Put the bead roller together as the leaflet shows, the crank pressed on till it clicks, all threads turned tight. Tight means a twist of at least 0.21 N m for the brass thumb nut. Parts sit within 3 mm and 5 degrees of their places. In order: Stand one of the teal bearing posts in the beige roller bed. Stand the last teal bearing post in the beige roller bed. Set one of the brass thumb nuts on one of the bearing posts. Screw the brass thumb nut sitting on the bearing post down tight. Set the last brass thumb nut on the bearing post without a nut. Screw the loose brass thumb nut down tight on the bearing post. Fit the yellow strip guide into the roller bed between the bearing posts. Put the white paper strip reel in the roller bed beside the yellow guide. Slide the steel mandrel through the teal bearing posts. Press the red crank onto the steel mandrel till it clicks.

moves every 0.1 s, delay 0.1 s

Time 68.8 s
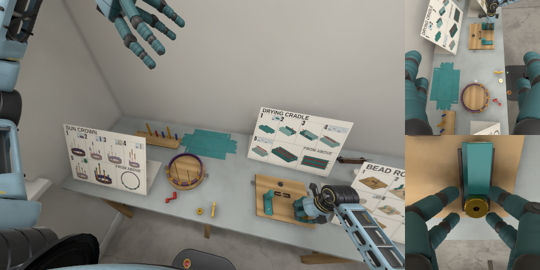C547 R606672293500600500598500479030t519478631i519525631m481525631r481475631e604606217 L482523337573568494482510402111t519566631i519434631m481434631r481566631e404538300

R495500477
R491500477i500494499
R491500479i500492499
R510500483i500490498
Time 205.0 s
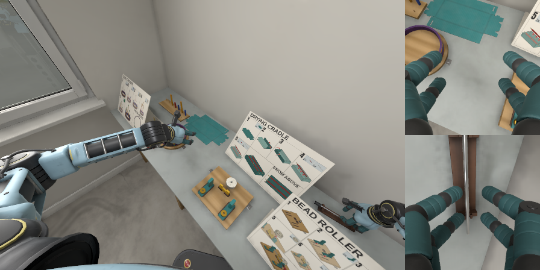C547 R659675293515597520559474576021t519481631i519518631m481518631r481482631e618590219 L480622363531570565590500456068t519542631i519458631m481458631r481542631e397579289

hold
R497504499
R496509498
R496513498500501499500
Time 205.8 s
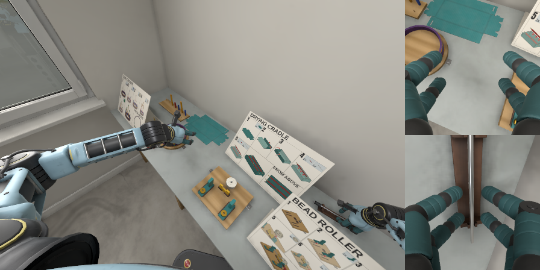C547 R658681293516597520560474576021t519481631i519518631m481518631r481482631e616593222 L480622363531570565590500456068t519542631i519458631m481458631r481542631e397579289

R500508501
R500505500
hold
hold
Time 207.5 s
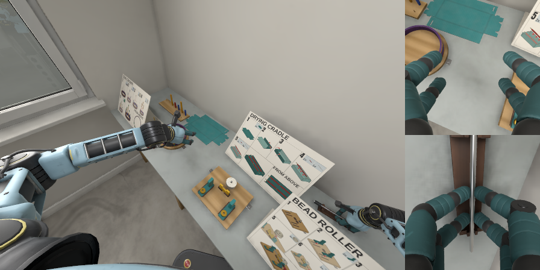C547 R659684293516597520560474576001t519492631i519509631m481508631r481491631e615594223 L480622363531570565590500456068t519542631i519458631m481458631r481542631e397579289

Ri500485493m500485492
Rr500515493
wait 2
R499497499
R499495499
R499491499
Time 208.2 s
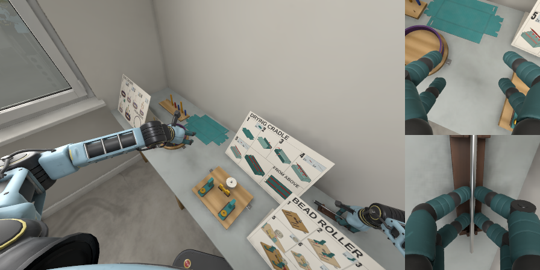C547 R658683293516597520560474576000t519492630i519509631m481508631r481491630e615594223 L480622363531570565590500456068t519542631i519458631m481458631r481542631e397579289

R499489500
R499486499
R499486499
R499489499
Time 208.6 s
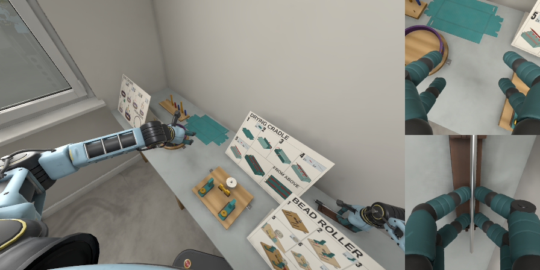C547 R658680293516597520560474576000t519492630i519509631m481508631r481491630e617592221 L480622363531570565590500456068t519542631i519458631m481458631r481542631e397579289

hold
hold
hold
hold
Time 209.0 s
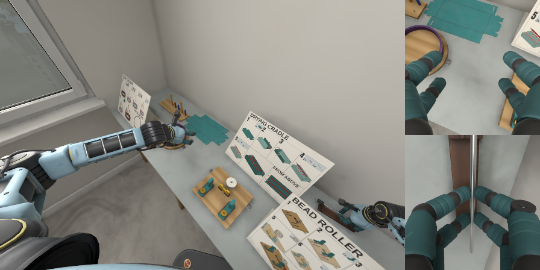C547 R658678293516597520560474576000t519492630i519509631m481508631r481491630e617591221 L480622363531570565590500456068t519542631i519458631m481458631r481542631e397579289

R499488497500505501500
R499477494499511501500e505491491
R500467489498521502500
R499464485497530504500
R499463483497537505500
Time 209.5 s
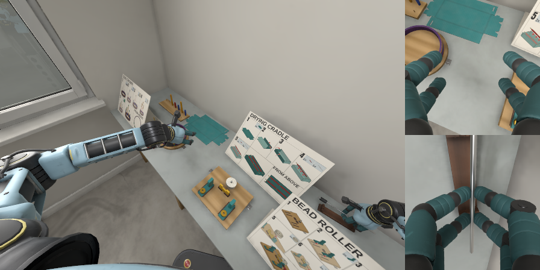C547 R658671291518597517570476567000t519492630i519509631m481508631r481491630e620587217 L480622363531570565590500456068t519542631i519458631m481458631r481542631e397579289

R499465482497540506500
R499466484497541507500
R498467486497541507500e505489498
R497467490498541507500e503493499
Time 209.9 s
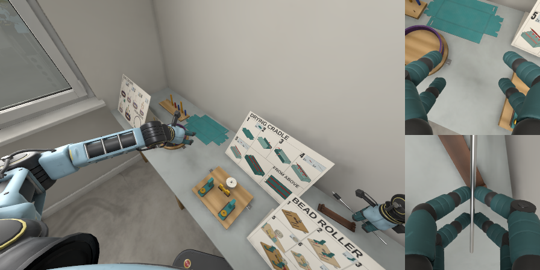C547 R658660286516599506593483531000t519492630i519509631m481508631r481491630e622581215 L480622363531570565590500456068t519542631i519458631m481458631r481542631e397579289

R496468491499541507500e502495499
R495469493500542507500
R495470494501542507500
R494470496502541507500
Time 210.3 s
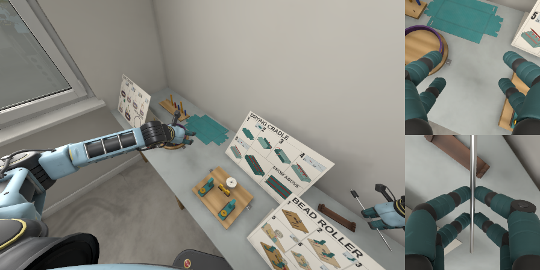C547 R657650283509600500599491486000t519492630i519509631m481507631r481491630e623579214 L480622363531570565590500456068t519542631i519458631m481458631r481542631e397579289

R495470497502541506500
R494470497503541506500e500499496
R494470498504541505500e499502495
R493471498504541505500
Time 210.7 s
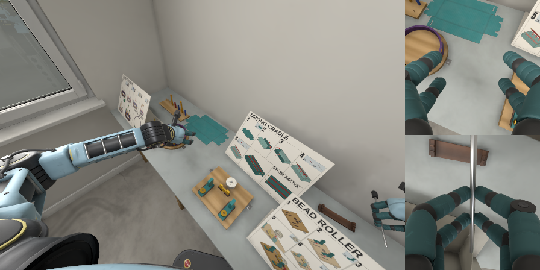C547 R656641283502600500582498443000t519492630i519509631m481507631r481491630e623578212 L480622363531570565590500456068t519542631i519458631m481458631r481542631e397579289

R493471499505540505500
R492471499505540504500
R492471500506541503500
R492471500506541502500
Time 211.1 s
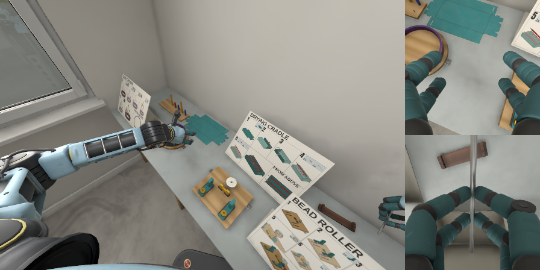C547 R653631283498600506549506413000t519492630i519509631m481508631r481491630e622580209 L480622363531570565590500456068t519542631i519458631m481458631r481542631e397579289

R492471500506541502500
R490470500506541501500e493513496
R490469501506541500500
R488468502506541499500
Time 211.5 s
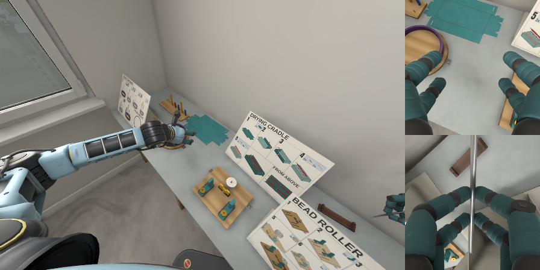C547 R651622284501599513505513401000t519492630i519509631m481507631r481491630e620584207 L480622363531570565590500456068t519542631i519458631m481458631r481542631e397579289

R486467503506541499500e498503498
R482468505506540498500e501496498
R478469507506539498500e505488499
R476474508505535497500e508483500
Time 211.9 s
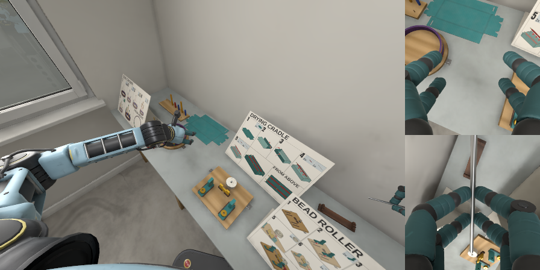C547 R647612285510598518461521410000t519492630i519509631m481507631r481491630e619584206 L480622363531570565590500456068t519542631i519458631m481458631r481542631e397579289

R476479508504529497500e509482502
R482487506503518499500e506489503
R490493503501509500500
hold
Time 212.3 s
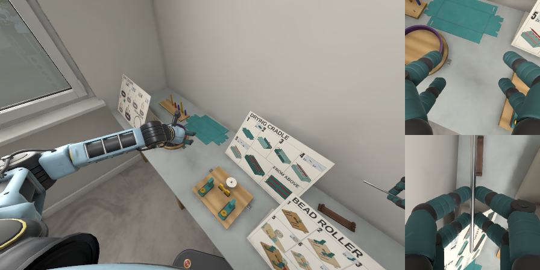C547 R640606288519597518437526427000t519492630i519509631m481507631r481491630e622580207 L480622363531570565590500456068t519542631i519458631m481458631r481542631e397579289

R498499499500501500500
hold
hold
hold
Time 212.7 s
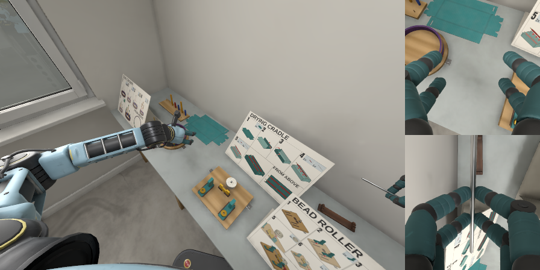C547 R640605288519597518436526428000t519492630i519509631m481507631r481491630e621580207 L480622363531570565590500456068t519542631i519458631m481458631r481542631e397579289

Rt500509496i500484492m500484492
hold
B499505493
B498513481
B498521467
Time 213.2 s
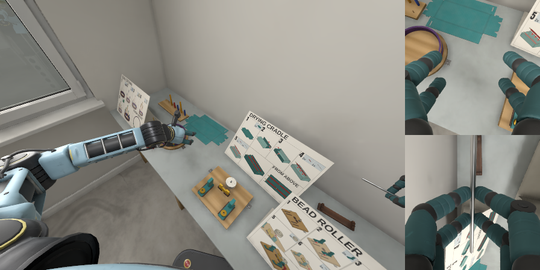C547 R639606288518597517435525428000t519492630i519509631m481507631r481491630e620580207 L480622363531570565590500456068t519542631i519458631m481458631r481542631e395579289

B498529455
B497537445
B496543436
B496547429
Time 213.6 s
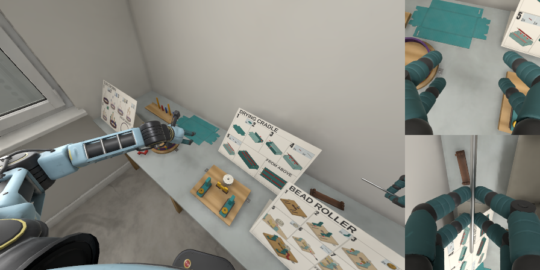C547 R639605288519597518436526428000t519492630i519509631m481507631r481491630e621580207 L480622363531570565590500456068t519542631i519458631m481458631r481542631e396579289

B497550425
B497551424
B497550425
B496547429
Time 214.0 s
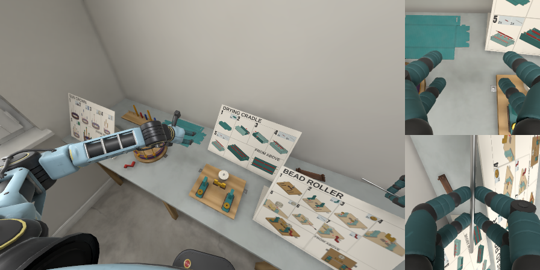C547 R640605288519597518436526428000t519492630i519509631m481507631r481491630e622580207 L481622363531570565590500456068t519542631i519458631m481458631r481542631e397579290

R500499499 B496542435
B497537444
B498530455
B498522467
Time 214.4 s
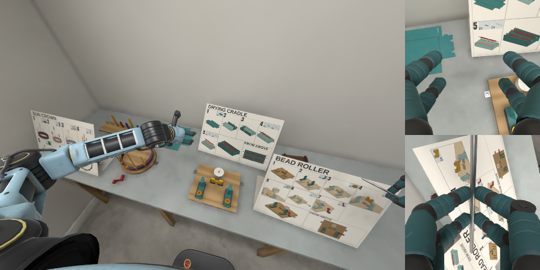C547 R640605288519597518436526428000t519492630i519509631m481507631r481491630e622580208 L481622364532570565590500456068t519542631i519458631m481458631r481542631e398579290

B498513480
hold
hold
hold
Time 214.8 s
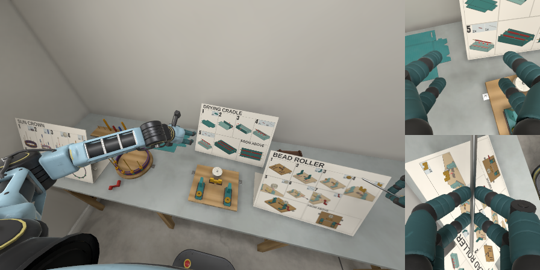C547 R640605288519597518436526428000t519492630i519509631m481507631r481491630e622580207 L481622363532570565590500456068t519542631i519458631m481458631r481542631e397579289

hold
hold
hold
R510499499500499500500
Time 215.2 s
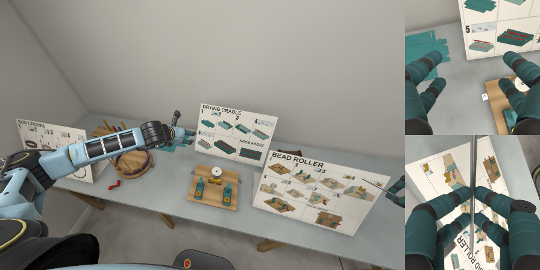C547 R640605288519597518436526428000t519492630i519509631m481507631r481491630e621580207 L480622363531570565590500456068t519542631i519458631m481458631r481542631e397579289

R519502499500498500500
R510509502499496499500
R490516504499494499500
R465520506499492498500
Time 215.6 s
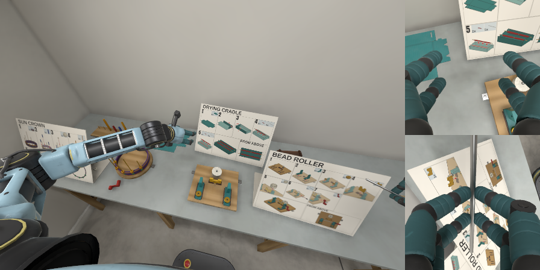C547 R643608289518597517438525425000t519492630i519509631m481507631r481491630e621579207 L480622363531570565590500456068t519542631i519458631m481458631r481542631e396579289

R448520506499491498500
R438520506499490498500
R435519506499490499500
R434519506499490499500
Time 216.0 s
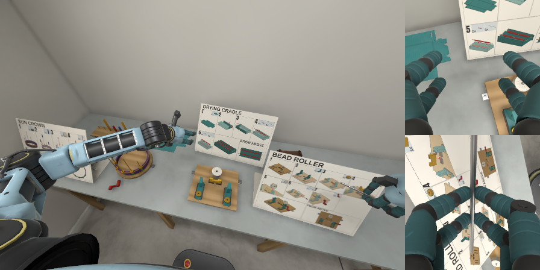C547 R626615291519596518447526419000t519492630i519509631m481507631r481491630e622580207 L480622363531570565590500456068t519542631i519458631m481458631r481542631e397579289

R433519506499489500500
R433519505499488499500
R434519505499488499500e505500527
R434519504499488499500e496520531
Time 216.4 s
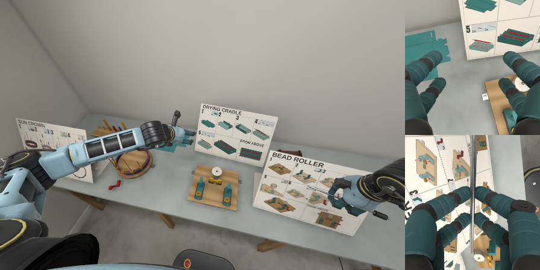C547 R604621293519596518458525413000t519492630i519509631m481507631r481491630e624577213 L480622363531570565590500456068t519542631i519458631m481458631r481542631e397579289

R434518505499488499500e486538534
R433518507499487499500e481541539
R433517509499487499500e481534544
R433518510499487499500e482524548
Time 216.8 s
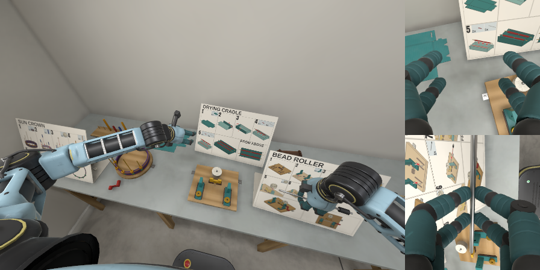C547 R583628295518596519471524408000t519492630i519509631m481507631r481491630e619589225 L480622363531570565590500456068t519542631i519458631m481458631r481542631e397579289

R434518511499487499500e481517551
R435519512500487498500e479512553
R436519513500488498500e477508555
R437520516500488498500t500508497e474503557
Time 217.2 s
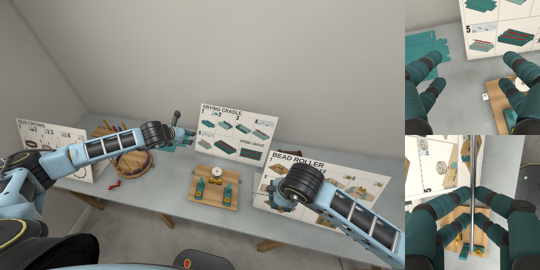C547 R562634299518596521484524404000t519492630i519509631m481507631r481491630e612594242 L480622363531570565590500456068t519542631i519458631m481458631r481542631e397579289

R439521520500488499500e471498558
R442521525500488499500e468492558
R446522531500489498500e464491554
R455521539500490498500e461493546
